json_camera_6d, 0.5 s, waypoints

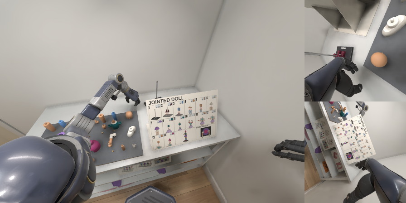R 456 201 306, 27 55 80, -62 -53 57, 96, tips 15 -12 123, 21 106 124, 4 106 125, -13 107 122, -28 104 102. L -155 10 774, -23 46 86, -95 -31 -8, 39, tips 15 -20 124, 24 -74 125, 7 -75 126, -10 -40 66, -22 -39 60. Base. Camera 609, 0 -74 -68
{"right": {"position": [0.456, 0.201, 0.306], "rotation": [-0.736, 0.647, -0.197, -0.622, -0.533, 0.573], "gripper": 0.096, "thumb": [0.015, -0.012, 0.123], "index": [0.021, 0.106, 0.124], "middle": [0.004, 0.106, 0.125], "ring": [-0.013, 0.107, 0.122], "little": [-0.028, 0.104, 0.102]}, "left": {"position": [-0.155, 0.010, 0.774], "rotation": [-0.227, 0.834, -0.502, -0.947, -0.309, -0.085], "gripper": 0.039, "thumb": [0.015, -0.020, 0.124], "index": [0.024, -0.074, 0.125], "middle": [0.007, -0.075, 0.126], "ring": [-0.010, -0.040, 0.066], "little": [-0.022, -0.039, 0.060]}, "base": [0.000, 0.000, 0.000]}

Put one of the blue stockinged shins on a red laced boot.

{"right": {"position": [0.456, 0.201, 0.306], "rotation": [-0.736, 0.647, -0.197, -0.622, -0.533, 0.574], "gripper": 0.096, "thumb": [0.015, -0.012, 0.123], "index": [0.021, 0.106, 0.124], "middle": [0.004, 0.106, 0.125], "ring": [-0.013, 0.107, 0.122], "little": [-0.028, 0.104, 0.102]}, "left": {"position": [-0.245, 0.029, 0.732], "rotation": [0.265, 0.858, -0.440, -0.824, -0.035, -0.566], "gripper": 0.040, "thumb": [0.015, -0.020, 0.124], "index": [0.023, -0.074, 0.125], "middle": [0.007, -0.075, 0.125], "ring": [-0.010, -0.040, 0.066], "little": [-0.022, -0.040, 0.059]}, "base": [0.000, 0.000, 0.000]}
